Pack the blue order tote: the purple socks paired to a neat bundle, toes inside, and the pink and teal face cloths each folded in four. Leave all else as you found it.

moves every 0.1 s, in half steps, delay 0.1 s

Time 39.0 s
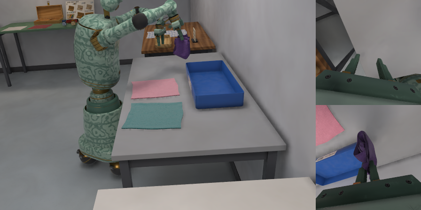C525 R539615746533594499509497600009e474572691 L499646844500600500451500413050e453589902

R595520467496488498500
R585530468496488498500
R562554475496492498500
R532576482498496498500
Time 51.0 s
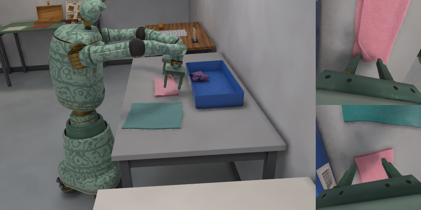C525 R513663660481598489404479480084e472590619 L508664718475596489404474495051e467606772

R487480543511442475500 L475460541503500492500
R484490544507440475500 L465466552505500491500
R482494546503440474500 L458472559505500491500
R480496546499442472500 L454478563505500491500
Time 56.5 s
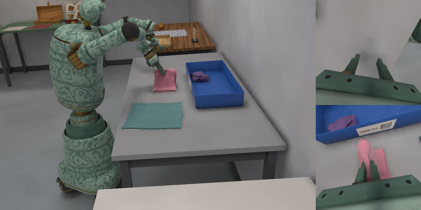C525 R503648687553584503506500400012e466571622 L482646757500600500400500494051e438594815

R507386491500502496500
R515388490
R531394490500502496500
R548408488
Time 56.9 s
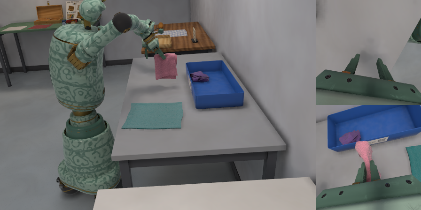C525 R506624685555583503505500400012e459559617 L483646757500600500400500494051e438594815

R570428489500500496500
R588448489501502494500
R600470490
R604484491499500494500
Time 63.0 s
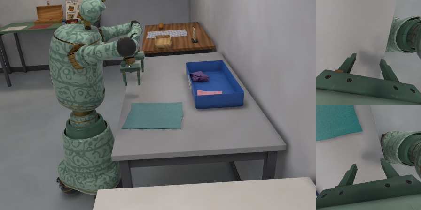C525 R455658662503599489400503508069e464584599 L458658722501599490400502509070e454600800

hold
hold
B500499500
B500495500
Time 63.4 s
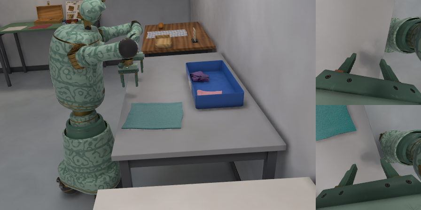C525 R453659662502599490400502509069e465586599 L457659721501599489400502509070e454600800

B499488500
B499479501
B499470501
B498463501
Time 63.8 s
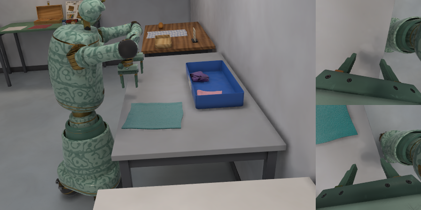C525 R453659658501599489400502508069e465586594 L457659716501599489400502509070e454600795

B497456501
B497450501
B497445501
B497441502
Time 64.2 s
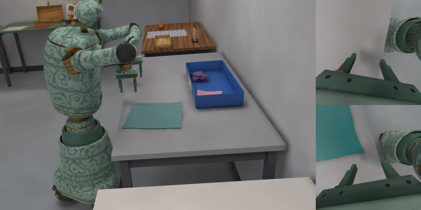C525 R452659639501599489400502508069e464586576 L457659698501599489400502509070e453600777

B497439502
B497438501
B497439501
B497441502
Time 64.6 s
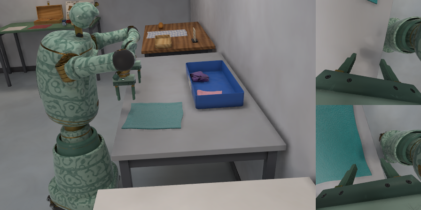C525 R452659613502599490400502508069e465586550 L456659672501599489400502508070e453600751

B497444502
B498449501
B498454501
B498461501
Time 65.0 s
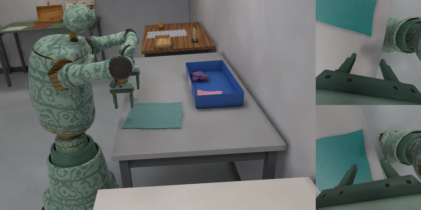C525 R452659589502599490400502507069e465586526 L456659647501599489400502508070e452600727

B498467501
B499476500
B499485500
hold
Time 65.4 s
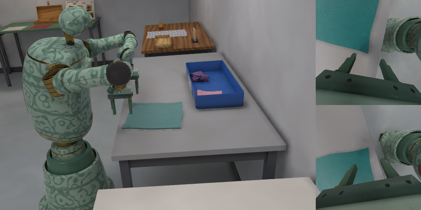C525 R452659574502599490400502507069e465586512 L456659633501599489400502507070e452600712

hold
hold
hold
hold
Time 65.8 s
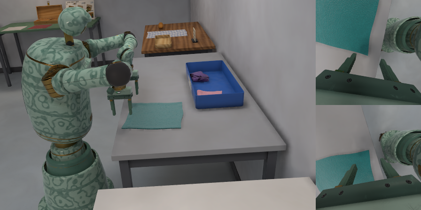C525 R452659573502599490400502507069e465586510 L456659632501599489400502507070e451600711

R501526494500500500492 L503526492500500500492
R503552488500502500500 L508552485500502500500
R504560484 L510556485500502500492
R501552488500502498492 L507550489500502498492
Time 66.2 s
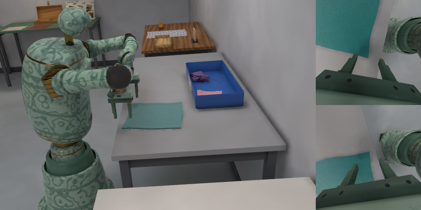C525 R453665572501599490400502508061e465589510 L457664630501599489400502508062e453605709

R503540494 L505540495500500498492
R506532499500502500492 L506530497500500498492
R508518499 L508516499500500500492
R508514499500500502492 L508510499500500500492
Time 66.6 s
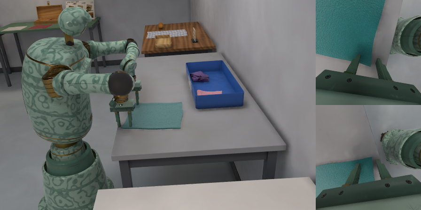C525 R454673571502599490400503509044e466595509 L459673629502599490400503509045e454611707

R510512497 L510510499500500502492
R508512497500498502492 L508510501500500502492
R510514497 L508510499500500502492
R508514497500500504492 L508510499500500502492
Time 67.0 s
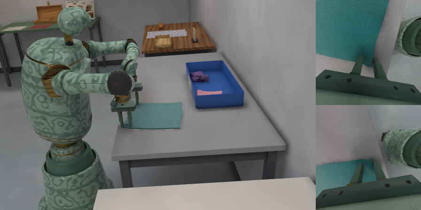C525 R456673570503599490400504509028e466594509 L461673628503599489400504509028e454611707

R512514498 L510510499500500504492
R510514497500500504492 L510510499500500504492
L508510501500500502493
R502514498500500502495 L502510500500500502495
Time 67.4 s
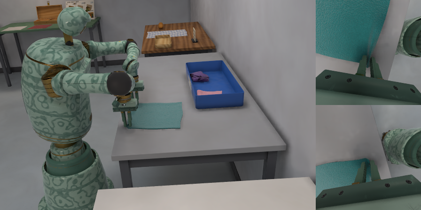C525 R457673570503599490400503509012e465594508 L463673628502599489400503509012e454611707

hold
R500514498498500502497 L500510500502500502497
hold
hold
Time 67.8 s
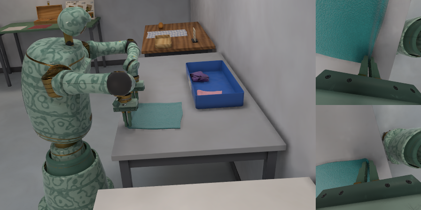C525 R458673570503599490400504509008e466594508 L463673628503599489400503509005e454611706

R504486497501500506500 L504482500499500506500
R512456498501500510497 L514452500501500510500
R529432498501502512500 L533430496501500510500
R541424497501502512500 L545424496501502510500
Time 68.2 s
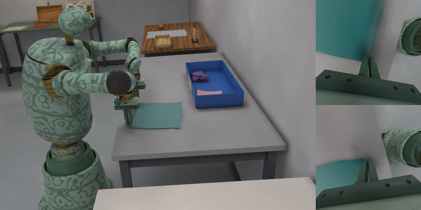C525 R460669570500600490400500509005e465592507 L465669628499599490400500509005e455608706

R559432495501500512497 L561432494501502510500
R573444493501500512500 L575446493501500512500
R584462492501500510500 L584462492501500510500
R590476493501500510500 L590476491501500508500
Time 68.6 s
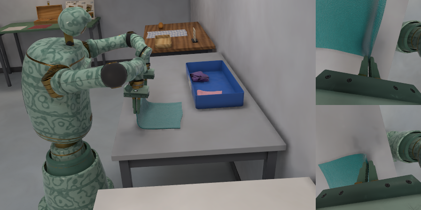C525 R472655569491599490401491509005e462584505 L478654627490599490401491509005e458598701

R592492493501500510500 L592494491503500510500
R590508493501500508500 L590510493503500510500
R586528493501500508500 L586530493501500508500
R579542494501500508500 L577544493501500508500
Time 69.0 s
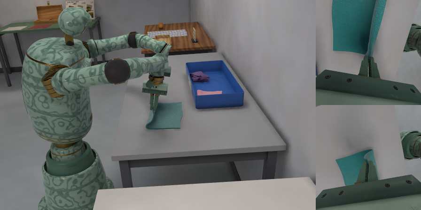C525 R492653568482598491402483509005e465583512 L497652625481598491402482510005e463598688

R563554494499502510500 L561556495501500508500
R547560496499502508500 L545562496501500506500
R529562498501500506500 L529562498503500506500
R516556498501500506500 L514554500503500504500
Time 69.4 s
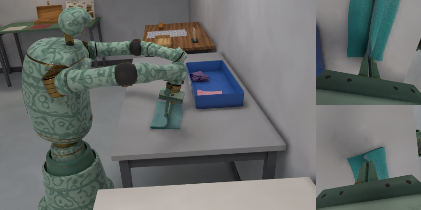C525 R506663566474596492404475511005e470591522 L511663623474596491404475510005e467606673

R506534499 L506534499502500502500
R500512500
hold
L498502502
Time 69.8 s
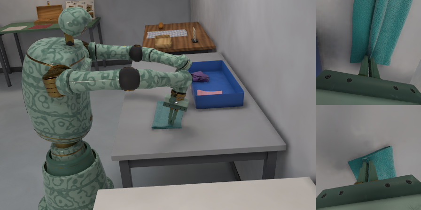C525 R509671566472596492404473510005e472596525 L513670623472596492404472510005e467610666

hold
hold
hold
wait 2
R502478500500500500540 L506472499503490494540
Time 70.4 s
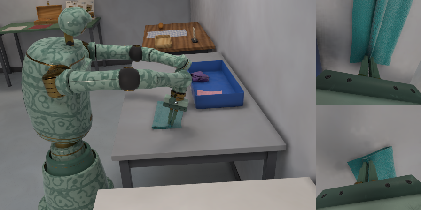C525 R509671566472596492404473510005e472597525 L513670623472596492404473510005e467611666

R506458499500500498540 L511444495507476489540
R505448493500500496539 L504442482510460481540
R498450484501500494500 L494460467511448477540
R488456468503500492500 L487474458507442475540
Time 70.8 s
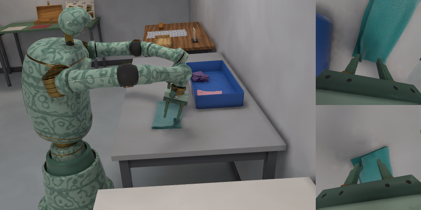C525 R510662565474596492404475510049e471592524 L515661621484598493402483486065e467604670

R478462453503500490500 L483482456505440474524
R467468443503500490500 L482488453501440474500
R463474437503500490500 L480492451497442473500
R460478431503500488500 L480494453493440473500
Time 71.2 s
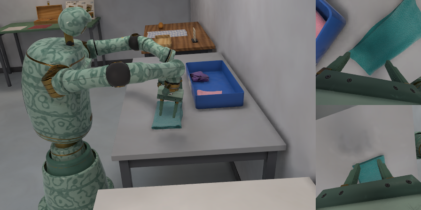C525 R504655554482598495402482510049e465586510 L511657611507600494417503445103e467597675

R457480428503500488500 L480496453489440474500
R456480430503500490500 L480498453487442474500e497462477
R458482432501500490500 L480500453485444474500e498466466
R460484435501500490500 L480502453481444473500
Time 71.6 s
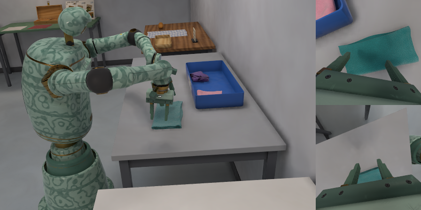C525 R496650539491600498401491509049e452584492 L507657601530595495450511414103e466589672

R463486439503500490500 L481508455477446473500
R466486445503500490500 L484526466479456477500
R472488452501500492500 L489540478484466482500
R483494472500500496500 L495530491489480491500
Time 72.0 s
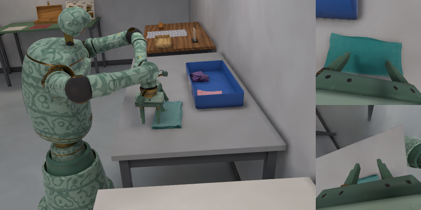C525 R488647527499600500400499509049e438585479 L504661592548587495486503401103e466586663

R493498491
L500500502
R498498502498500500500
R498500500
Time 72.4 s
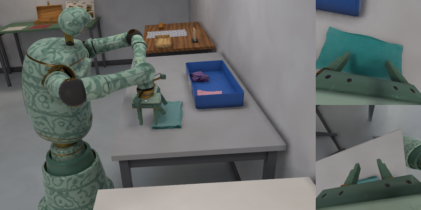C525 R487647524500600500400500509049e433587476 L504664592551586495491499400103e466588661

hold
hold
R500498500
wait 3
L502512498500500498492
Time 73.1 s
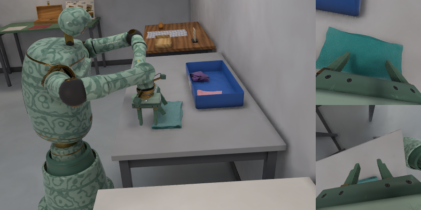C525 R487647524500600500400500509049e433587476 L504664592551586495491499400103e466588661

L507528495500498498500
L507532495
L504528497500498500492
L500524500
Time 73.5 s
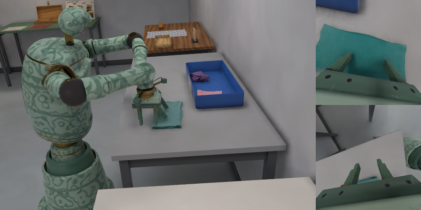C525 R487647524500600500400500509049e433587476 L505669591552586496492500400087e467591659

L498518500500500500492
L498512500
L498512500500500502492
hold
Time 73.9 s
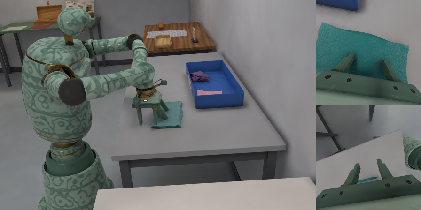C525 R487647524500600500400500509049e433586476 L505671591552585496493500400073e467594658

L498510500500500502492
hold
L500512500500502502492
hold
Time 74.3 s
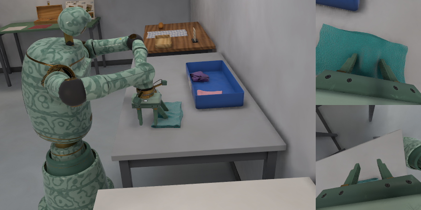C525 R487647524500600500400500509049e433587476 L505671590552585496493500400059e467593658

L498510502500500502492
hold
L498512502500500502492
hold
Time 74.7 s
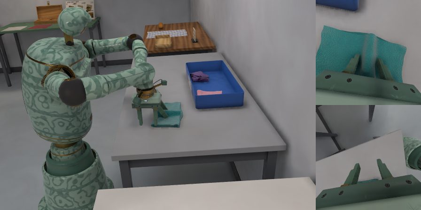C525 R487647524500600500400500509049e433587476 L505671590552585496492500400044e467594658

L500510502502500502492
hold
L498512500500500502492
hold
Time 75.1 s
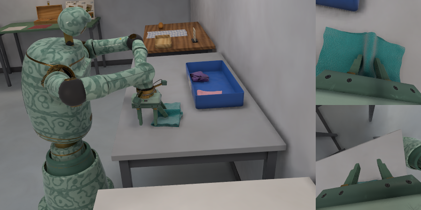C525 R487647524500600500400500509049e433587476 L505671591552585496492500400031e467593658

L498510502500500502492
hold
L500512500500500502492
hold
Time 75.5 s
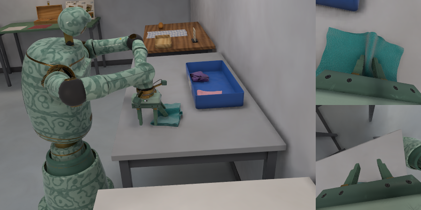C525 R487647524500600500400500509049e433587476 L505671591553585496492500400019e467593659

L498510502502500502492
hold
L498512500500500502494
hold
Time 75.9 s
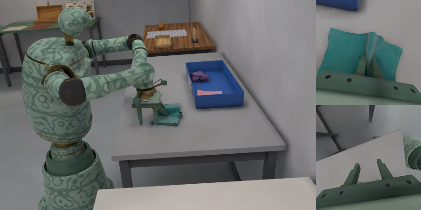C525 R487647524500600500400500509049e433587476 L505671591553585496493500400014e467593658

hold
L499462512
L499414524500498498494
L500386530e483418536
